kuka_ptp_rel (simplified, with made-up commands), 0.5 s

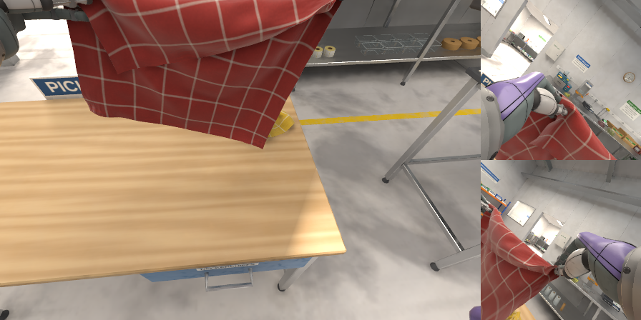R joints 144 77 -119 117 84 -12 16, 531 -205 1271, 58 40 -71, 58 40 71, 0, tips 16 43 124, 22 55 126, 6 47 123, -12 47 122. L joints 57 71 -33 129 20 -37 137, 533 194 1270, 60 -78 -17, -80 -57 -17, 0, tips 15 -42 126, 22 -53 126, 5 -48 124, -13 -47 122. Torso joints 497. Base. Head -5 52. Camera 123 -7 1383, 61 -5 -79, -9 -100 0

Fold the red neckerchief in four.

R: PTP_REL {A1 -0.01, A2 -0.02, A3 0.01, A4 0.02, A5 -0.15, A6 -0.01, A7 0.16}
L: PTP_REL {A1 0.03, A2 0.03, A3 0.00, A4 -0.07, A5 0.08, A6 0.07, A7 -0.03}
SET_base({forward 0.0, left 28.6, turn_left -0.10})
